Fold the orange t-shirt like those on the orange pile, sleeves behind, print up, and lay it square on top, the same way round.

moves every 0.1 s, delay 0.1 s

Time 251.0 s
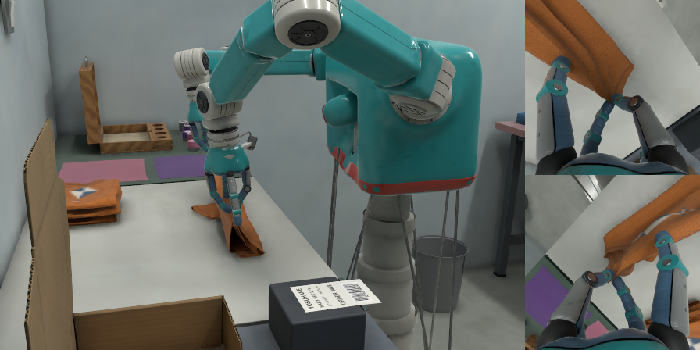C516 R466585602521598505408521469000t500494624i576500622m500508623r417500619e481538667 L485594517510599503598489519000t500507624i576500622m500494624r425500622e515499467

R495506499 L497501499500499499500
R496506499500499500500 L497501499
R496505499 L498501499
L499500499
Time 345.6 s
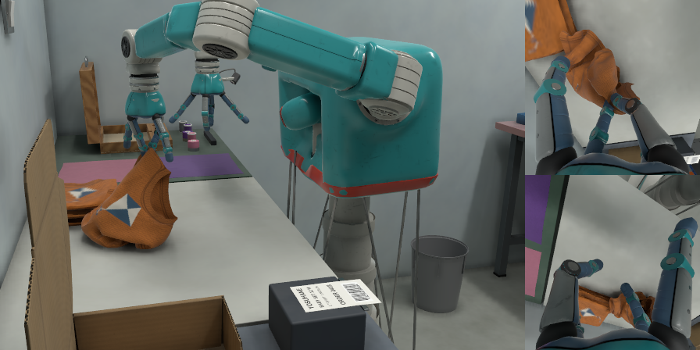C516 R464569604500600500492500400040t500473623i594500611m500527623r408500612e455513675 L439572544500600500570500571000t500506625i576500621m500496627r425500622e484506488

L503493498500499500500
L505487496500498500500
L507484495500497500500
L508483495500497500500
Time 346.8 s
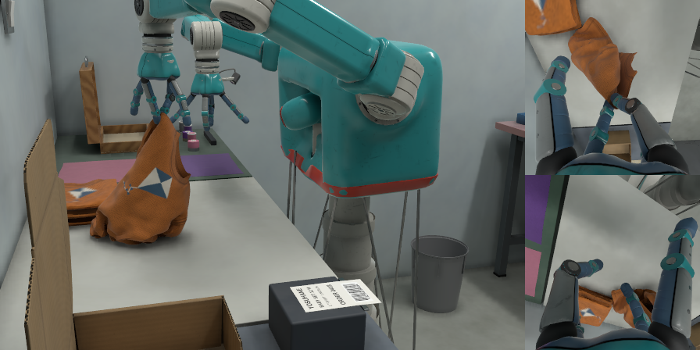C516 R464569604500600500492500400040t500473623i594500611m500527623r408500612e455513675 L449551535498600500560501580000t500506625i576500621m500496627r425500622e493494479

L515473489500495501500
L515473488499495500500
L515473488499495500500
L516473488500495500500
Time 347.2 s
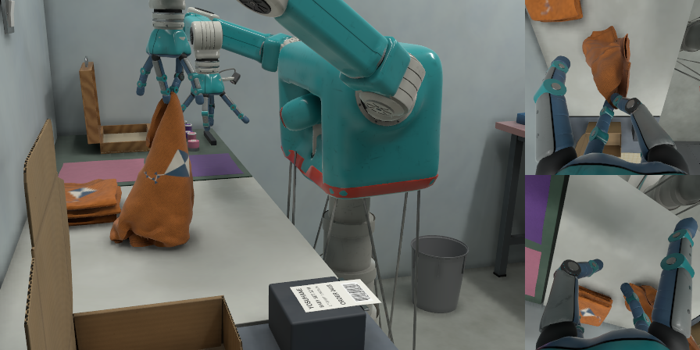C516 R464569604500600500492500400040t500473623i594500611m500527623r408500612e455513675 L455540530497600499553502585000t500506625i576500621m500496627r425500622e500488474

L517473488500495501500
L517473487500495501500
L517474487500496501500
L517475487500496501500e520489490
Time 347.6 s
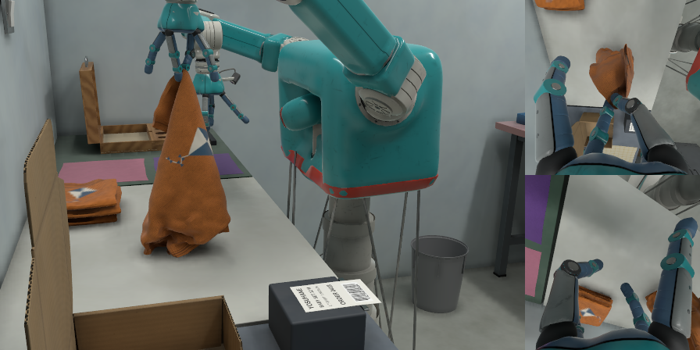C516 R464569604500600500492500400040t500473623i594500611m500527623r408500612e455513675 L462528525496600499547503588000t500506625i576500621m500496627r425500622e508483469

L517476487500496501500
L517476488500496502500
L517478488500496501500
L516478488499496501500
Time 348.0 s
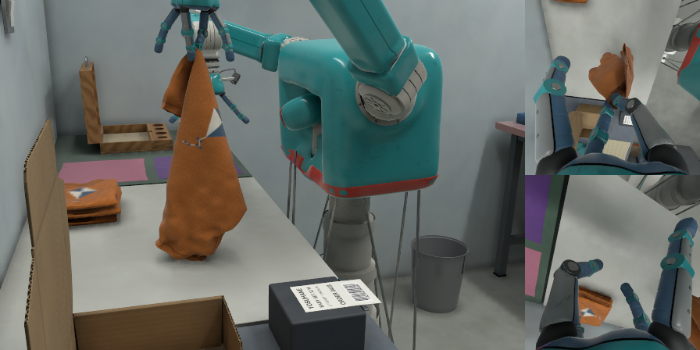C516 R464569604500600500492500400040t500473623i594500611m500527623r408500612e455513675 L469519519493600499542503591000t500506625i576500621m500496627r425500622e516479465

L516479488499497501500
L516480489500497501500
L515482489500497501500
L514483490500497501500
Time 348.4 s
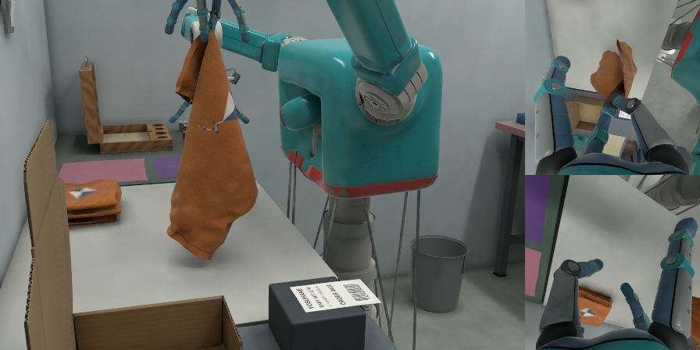C516 R464569604500600500492500400040t500473623i594500611m500527623r408500612e455513675 L475510513492600498537505593000t500506625i576500621m500496627r425500622e523477461

L513485491500497501500
L512486492500497501500
L511487493
L509489494500498500500
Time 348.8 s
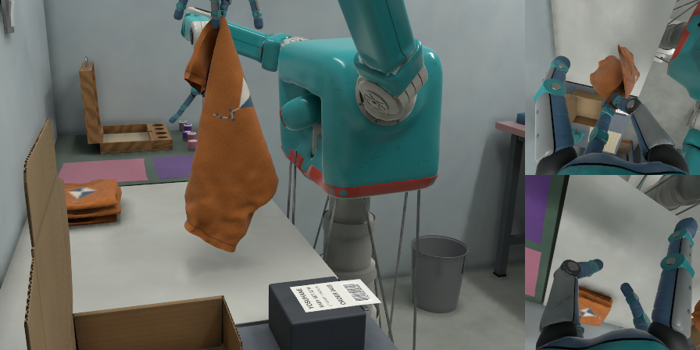C516 R464569604500600500492500400040t500473623i594500611m500527623r408500612e455513675 L480504509490600498533505594000t500506625i576500621m500496627r425500622e528477459

L506493496
Le505497500
hold
hold
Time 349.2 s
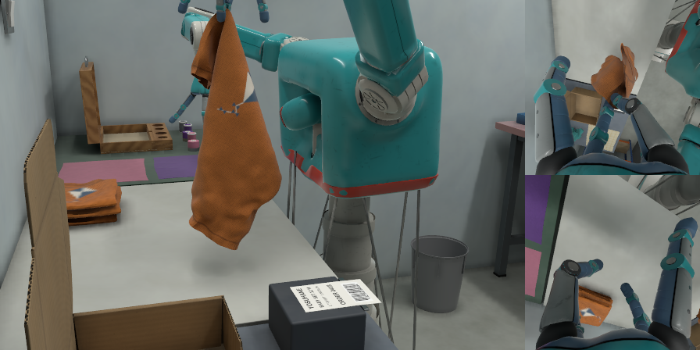C516 R464569604500600500492500400040t500473623i594500611m500527623r408500612e455513675 L482502508491600498532505595000t500506625i576500621m500496627r425500622e531476458

hold
hold
hold
hold
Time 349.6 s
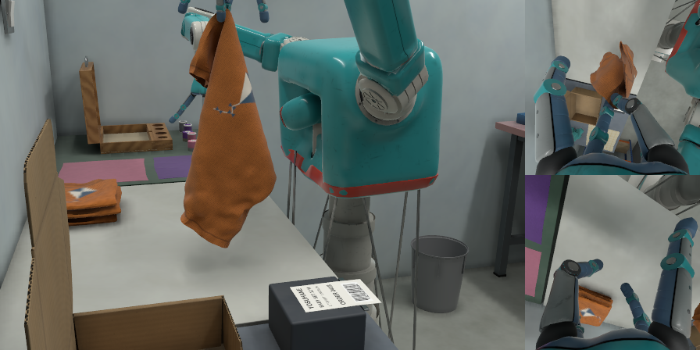C516 R464569604500600500492500400040t500473623i594500611m500527623r408500612e455513675 L482502508491600498532505595000t500506625i576500621m500496627r425500622e531476458

hold
hold
hold
hold
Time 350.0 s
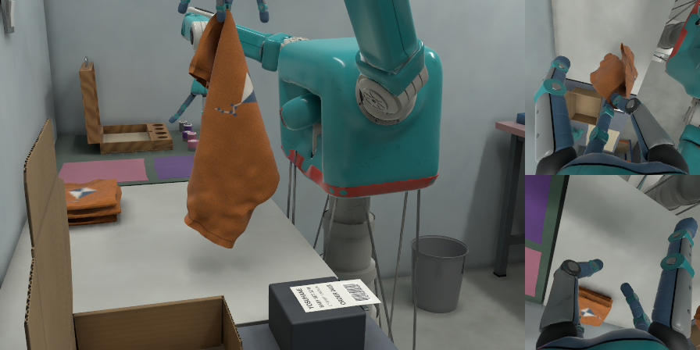C516 R464569604500600500492500400040t500473623i594500611m500527623r408500612e455513675 L482502508491600498532505595000t500506625i576500621m500496627r425500622e531476458

hold
hold
hold
hold
